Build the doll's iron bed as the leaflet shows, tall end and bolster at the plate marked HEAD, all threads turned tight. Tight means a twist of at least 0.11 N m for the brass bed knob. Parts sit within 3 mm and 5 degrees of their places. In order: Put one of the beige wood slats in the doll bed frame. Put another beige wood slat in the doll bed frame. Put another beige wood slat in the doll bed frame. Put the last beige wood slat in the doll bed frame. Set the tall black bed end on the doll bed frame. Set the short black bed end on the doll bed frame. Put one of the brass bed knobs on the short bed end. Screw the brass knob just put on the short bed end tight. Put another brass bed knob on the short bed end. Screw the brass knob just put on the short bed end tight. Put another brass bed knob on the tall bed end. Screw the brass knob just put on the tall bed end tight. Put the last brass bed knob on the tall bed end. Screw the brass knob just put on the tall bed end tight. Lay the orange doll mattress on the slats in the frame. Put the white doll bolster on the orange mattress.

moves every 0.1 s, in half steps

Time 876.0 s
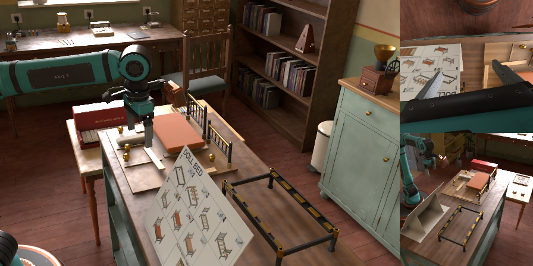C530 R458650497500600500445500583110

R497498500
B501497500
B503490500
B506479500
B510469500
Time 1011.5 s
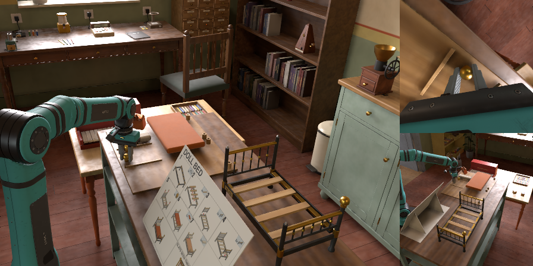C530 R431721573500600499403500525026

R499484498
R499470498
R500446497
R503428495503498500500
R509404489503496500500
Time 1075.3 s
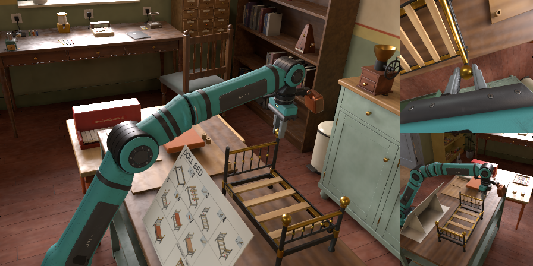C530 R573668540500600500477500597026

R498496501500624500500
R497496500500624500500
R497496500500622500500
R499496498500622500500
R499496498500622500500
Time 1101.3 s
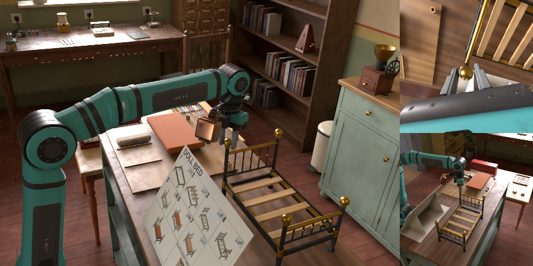C530 R527668519500600500581500442036

R499496498500486500500
R499496498500462500500
R497498500500430500500
R497498500500402500500
R497498500500386500500
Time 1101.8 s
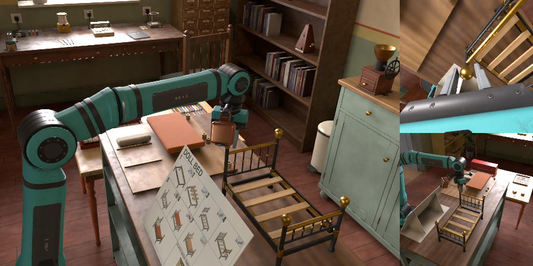C530 R527668519500600500599500485036

R499498498500380500500
R499498498500378500500
R499496498502376499500
R497496500502376499500
R497496500500378497500
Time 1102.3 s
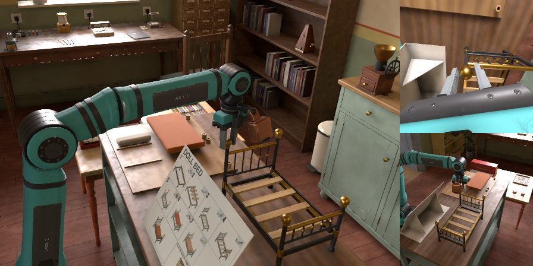C530 R527668519499600500567500574036

R497498500499378498500
R499498498500378500500
R499498498500378500500
R499498498502378499500
R497498500502376499500
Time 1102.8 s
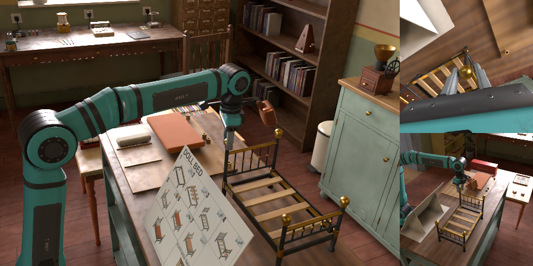C530 R527668519500600500476500597036

R497498500502376499500
R499498498500378500500
R499498498500378500500
R499498498500378500500
R499498498500378500500
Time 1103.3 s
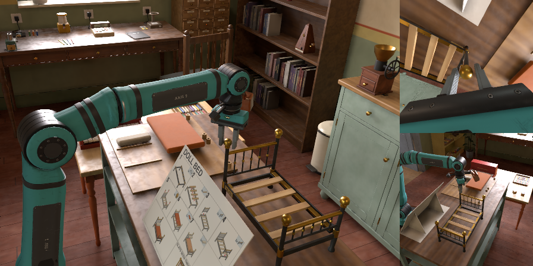C530 R527668519501600500406501534036

R499496498500378500500
R499496498501378502500
R499498498501378502500
R499498498500376500500
R497498500500386500500
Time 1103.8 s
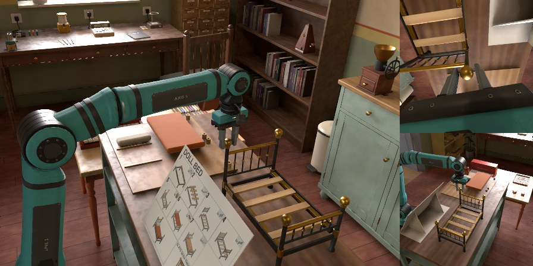C530 R527668519501600501420501440036

R497498500498404501500
R499498498498432501500
R500498500500464500500
hold
hold
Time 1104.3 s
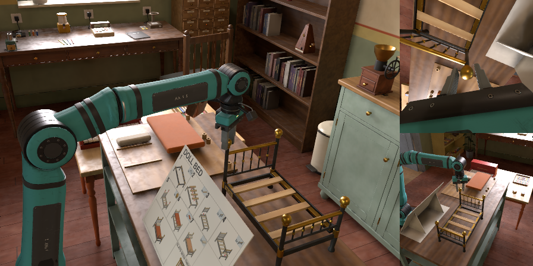C530 R527668519500600501449500414036

hold
R499498498500500500464
hold
hold
hold
R497498500500516500500
